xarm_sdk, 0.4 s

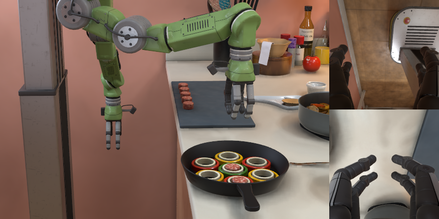R 469 -320 993, 0 -1 -100, -13 99 -1, 27, tips 19 -21 147, 18 22 147, -18 22 147, -18 -21 147. L 86 283 679, 0 0 -100, 0 -100 0, 126, tips 18 74 147, 18 -74 147, -18 -74 147, -18 74 147. Base. Camera 211 -1710 1455, 4 95 -31, 100 -4 0
right.set_servo_cartesian([468.8, -319.6, 992.6, -179.6, -0.3, -172.6])
right.set_gripper_position(182)
right.move_thumb(18.9, -21.2, 147.1)
right.move_index(18.4, 21.7, 146.8)
right.move_middle(-18.4, 21.7, 146.6)
right.move_ring(-18.4, -21.4, 146.8)
left.set_servo_cartesian([85.9, 283.5, 678.8, -179.9, 0.1, -0.1])
left.set_gripper_position(850)
left.move_thumb(18.4, 74.0, 146.6)
left.move_index(18.4, -74.1, 146.5)
left.move_middle(-18.4, -74.1, 146.5)
left.move_ring(-18.4, 74.0, 146.6)
base.move(0.0, 0.0, 0.0)

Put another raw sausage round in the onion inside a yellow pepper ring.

right.set_servo_cartesian([445.8, -219.0, 992.1, -180.1, -0.3, -172.6])
right.move_thumb(18.9, -21.3, 147.0)
right.move_index(18.4, 21.8, 146.7)
right.move_middle(-18.4, 21.8, 146.6)
right.move_ring(-18.4, -21.5, 146.8)
left.set_servo_cartesian([85.9, 283.3, 678.8, -179.9, 0.1, -0.1])
